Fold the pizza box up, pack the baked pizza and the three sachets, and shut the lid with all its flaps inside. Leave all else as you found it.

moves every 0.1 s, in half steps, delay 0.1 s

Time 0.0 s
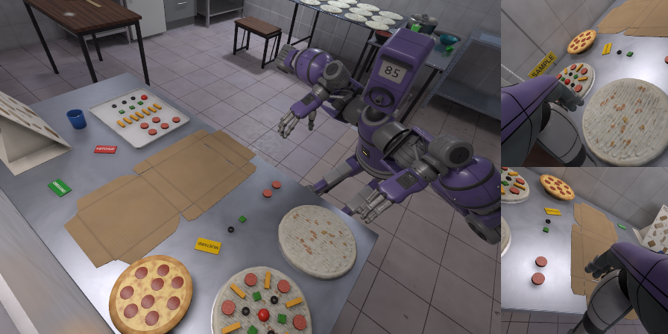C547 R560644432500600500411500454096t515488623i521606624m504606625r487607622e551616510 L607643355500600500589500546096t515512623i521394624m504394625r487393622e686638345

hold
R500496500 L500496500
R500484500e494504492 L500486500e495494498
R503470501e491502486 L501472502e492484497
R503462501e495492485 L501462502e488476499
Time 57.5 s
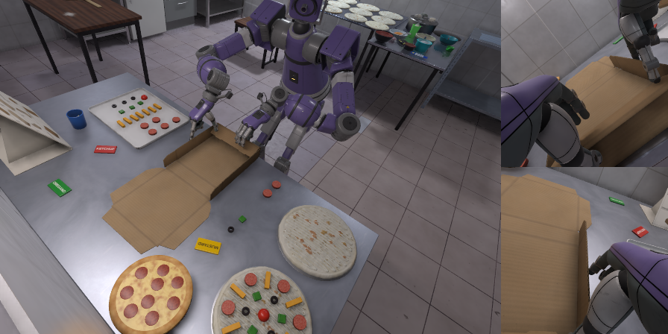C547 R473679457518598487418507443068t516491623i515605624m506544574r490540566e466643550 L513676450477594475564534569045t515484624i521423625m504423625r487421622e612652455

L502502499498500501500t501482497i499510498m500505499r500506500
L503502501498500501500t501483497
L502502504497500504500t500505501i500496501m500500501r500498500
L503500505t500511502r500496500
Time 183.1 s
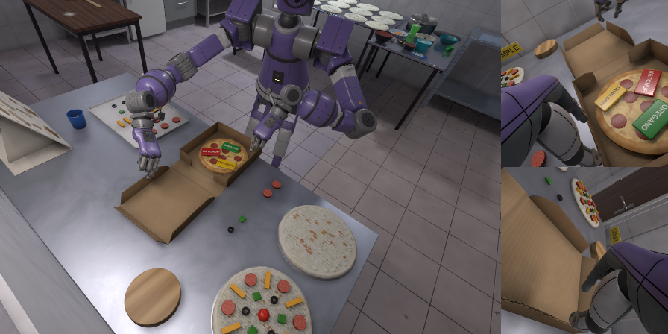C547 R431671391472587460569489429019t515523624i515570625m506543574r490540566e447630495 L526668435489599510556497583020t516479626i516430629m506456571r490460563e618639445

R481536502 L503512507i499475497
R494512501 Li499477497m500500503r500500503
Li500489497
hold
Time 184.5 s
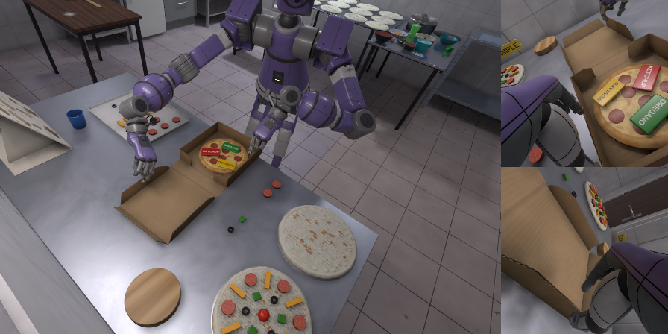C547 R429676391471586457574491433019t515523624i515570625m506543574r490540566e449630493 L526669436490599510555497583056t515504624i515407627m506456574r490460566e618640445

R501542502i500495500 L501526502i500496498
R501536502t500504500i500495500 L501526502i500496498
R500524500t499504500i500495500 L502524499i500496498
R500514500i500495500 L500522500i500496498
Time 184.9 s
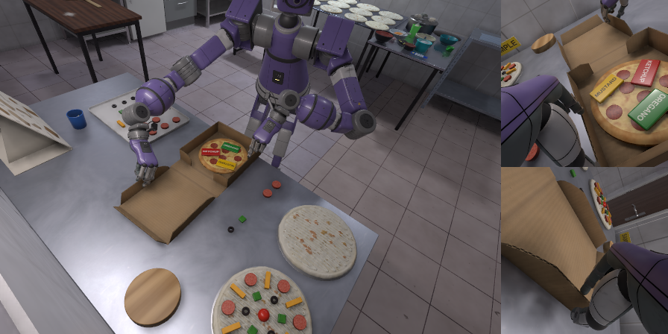C547 R429683391472586457574491433010t515529624i515565626m506543574r490540566e451632492 L526674436490599510555497583056t515504624i515407627m506456574r490460566e619641447

Rt500504500i501494500 L503520501i500495497
Rt500504500i500495500 Li500495498
Rt500504500i500494500 L502520499
R498502496t500504500i501494500 Lt501495501i500501500
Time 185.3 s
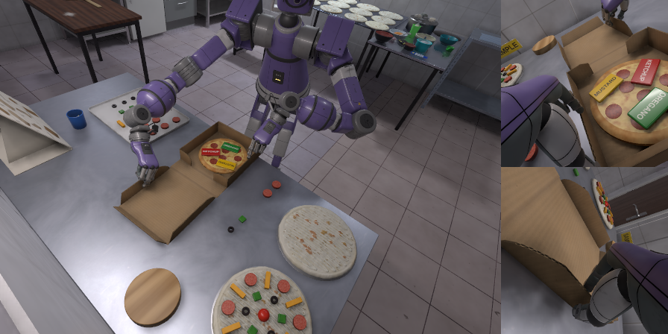C547 R429684391472586457574491433001t515534624i516557626m506543574r490540566e452632492 L526675436488599508556500583057t514504624i515405626m506456574r490460566e620642448

Rt500505500i501494500 Lt501490501i500505501m500500497r500500498
Rt500505500 Lt501492501i500504501r500500497
Rt500501500 Lt501495501i500502501m500500497
Rt501508497i501491497m500500499r500500499 Lt501497501i500501500m500500497r500500497
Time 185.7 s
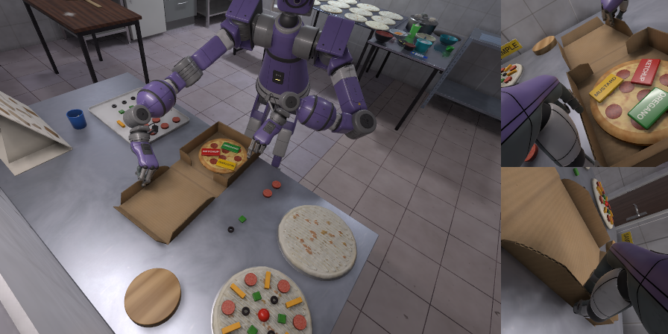C547 R429684391472586457574491433000t515538625i517553626m506543574r490540566e452632491 L526675436488599508556500583055t515502624i515406626m506456572r490460564e620642448

Rt502517493i503483493m500500497r500500497 Lt501498501i500499500m500500497r500499498
Rt503523490i504479490 Lm500500499
Ri504481491m500500497r500500497 Lt501498501m500500501r500500501
Rm500500497r500500497 Lm500500502
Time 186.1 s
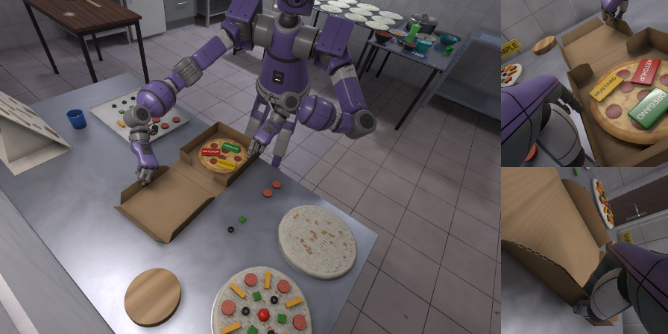C547 R429684391471586457574491433000t515538624i517550625m506543571r490540563e452632491 L526675436488599508556500583057t515503625i515406626m506456569r490459561e620642448

Rt503521491m500500497 Lt501496500i500501500m500500501
Rm500500497r500500497 Lt501492501i500504501m500500499r500500499
Lt501490501i500506501m500500497r500500497
R498502496m500500497r500501497 Lt501493501i500504501
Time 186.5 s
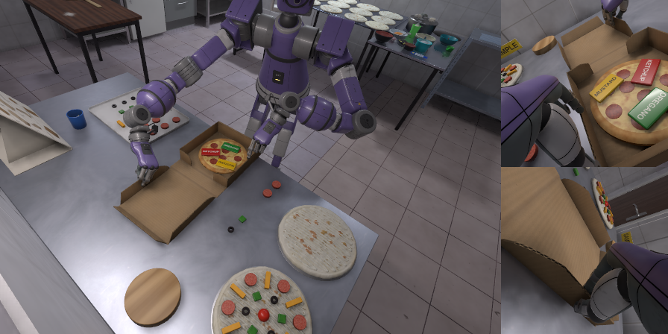C547 R429684391472586457574491433000t515539624i517551625m506544568r490540560e452632491 L526675436488599508556500583056t515503624i515406626m506456570r490459562e620642448

Li500503500m500500497r500499497
Rm500500497r500501498 Lt501495501
R499500498
R500492500497498504500 Lt501496500i500502500
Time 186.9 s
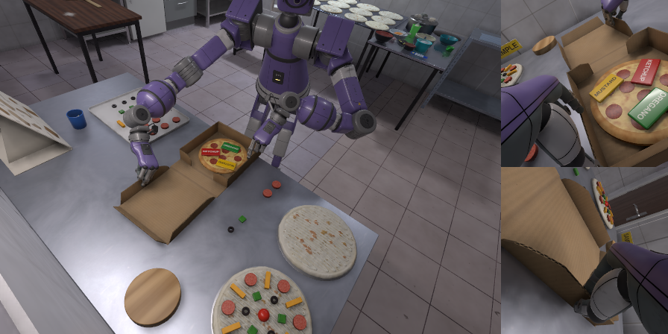C547 R429684391472586457574491433000t515539624i517551625m506544565r490541557e452632491 L526675436488599508556500583055t515502625i515406626m506456566r490459558e620642448

R501480502495498507500m500501499r500501499 Lt501497500i499500500m500500501r500500501
R503464507489498510500 Lt501498500i500499500m500500502r500500502
R509452514485496514500e459516562 Lm500500503r500501503
R515440522479496517500e453510573 Lt501498501i500499500m500500503r500501503
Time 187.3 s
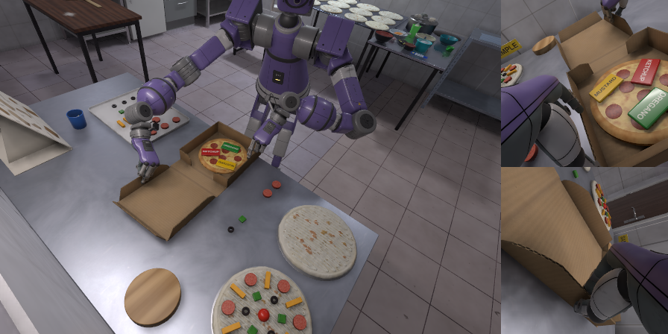C547 R430678392467581451575491435000t515539624i517551625m506545563r490543556e446636500 L526675436488599508556500583056t515503624i515406626m506456568r490458560e620642448

R522430532478496519500e454508580 Lt501499501i500498500m500500503r500501503
R530426543477494522500e458504584
R537424553474494524500 Lm500500502r500500502
R544430563472494525500 Lt501495500i500501500m500500501r500500501
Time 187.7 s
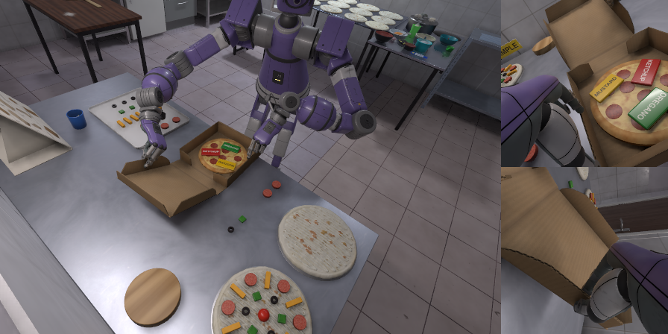C547 R434662400457565437579492439000t515539624i517551625m506545563r490543556e437637519 L526675436488599508556500583057t515503625i516406626m506456571r490460563e620642448

R550440572474494524500 Lt501491501i500505501m500500498r500499498
R555452578474494525500 Lt501490501i500506501m500500497r500500497
R559464583474496525500 Lt501493501i500504500m500500497r500500497
R561478586474496525500 Lt501495501i500502500m500500497r500500497
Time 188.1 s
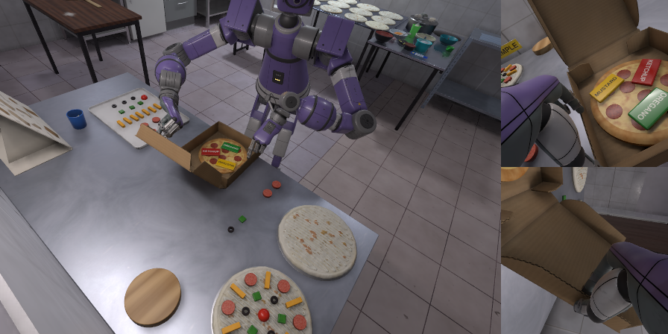C547 R445649416449542424582496443000t515539624i517551625m506545563r490543556e434639539 L526675436488599508556500583055t514502625i516406627m506456569r490459561e620642448

R562492588474496525500e533546593 Lt501496501r500499498
R560506584474498525500 Lt501497500i499501500
R555518578476500525500 Lt501498500i499500500m500500501r500500501
R545528567478500524500 Lt501499500i499499500m500500502r500500502
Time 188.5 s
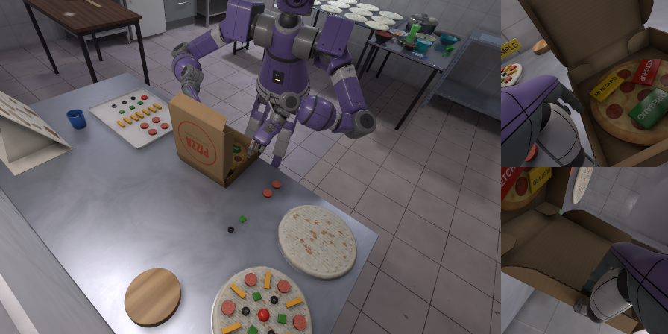C547 R456646432446519418584499445000t516539624i517551625m506545563r490543556e440646554 L526675436488599508556500583056t514502625i516406626m506456567r490459559e620642448

R535532554481502520500 Lm500500503r500501503
R526534541484502517500 Li500498500m500500503
R518530529487502515500 L505512497504500494500r500500502
R503516507496500506500 L525478492506512488500t501499500m500500502r500500502
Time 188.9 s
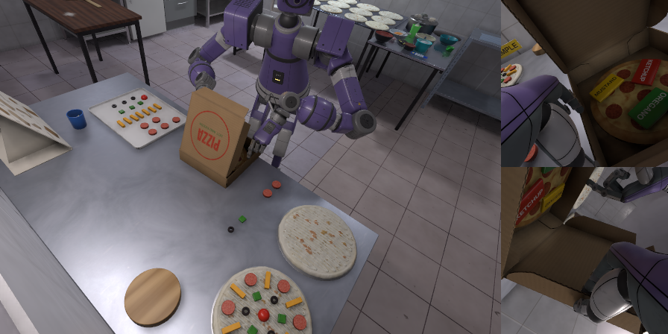C547 R464650445445498416583504445000t516539624i517551625m506545563r490543556e455656570 L526675436488599508556500583056t514503624i516405626m506456570r490459562e620642448

R492498488504500498500 L544436486508524485500
R491496486 L548400484508520489500t500502500m500500503r500501503
L543394488504510494500e525430479
L526410490m500500502r500500502
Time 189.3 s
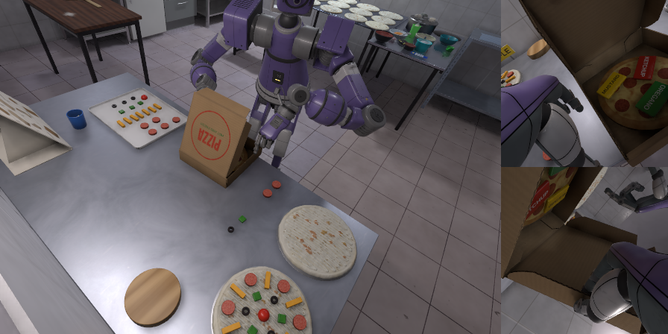C547 R464651444445495416583505445000t516539624i517551625m506545563r490543556e456657570 L534663434497599513565493576057t515502624i516403626m506456572r490460564e625632444

L508452494
hold
L498502501502500499500
L500500500
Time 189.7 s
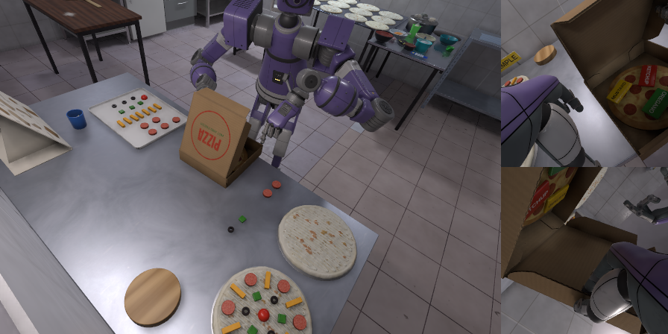C547 R464651445445495416583505445000t516539624i517551625m506545563r490543556e456657570 L537651433498599513566492575058t515504624i516403626m506456574r490460566e626625442

hold
R500500500500500500500
hold
hold
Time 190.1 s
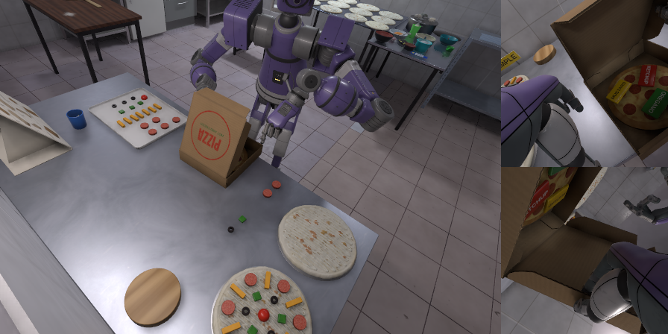C547 R465650445445495416583505445000t516539624i517551625m506545563r490543556e456657570 L537651433498599513566491575058t515504624i516403626m506456574r490460566e626625442

hold
Rt501520492
L500500500
L496462495
R501504502502502499500 L492408488
R499506503 L489376485
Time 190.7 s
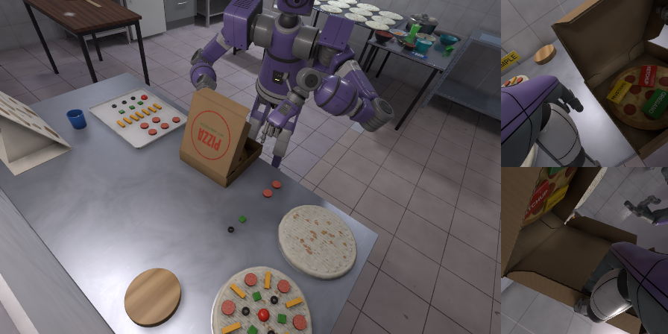C547 R465650445445495417583505445000t515539624i517551625m506545563r490543556e457657570 L537645432498599513566491575058t515504624i516403626m506456574r490460566e623621439

R499508503504502498500 L486372485500502500500
L459388489502504499500e429432463
R498506501 L420412496503504496500e405420463
L388440502504504494500e384428471
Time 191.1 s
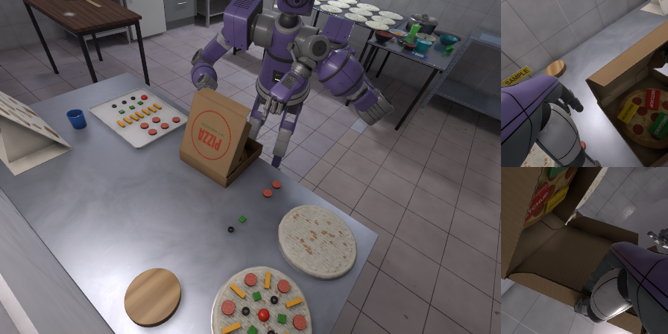C547 R465651445444496417583505444000t515539624i517551625m506545563r490543556e457658570 L530619429499599514567490573058t515504624i516403626m506456574r490460566e608606431

L376468506504504494500
L380514513
L398562518499502498500
L437562512
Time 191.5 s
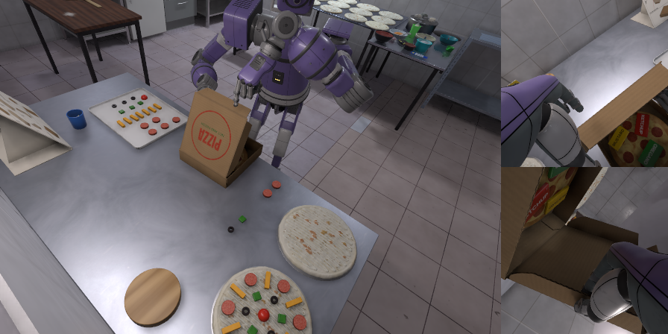C547 R465651445444496417583505444000t515539624i517552626m506545563r490543556e457657570 L508615431503599516569486571058t515504624i516403626m506456574r490460566e588600429

L474532506
hold
hold
hold
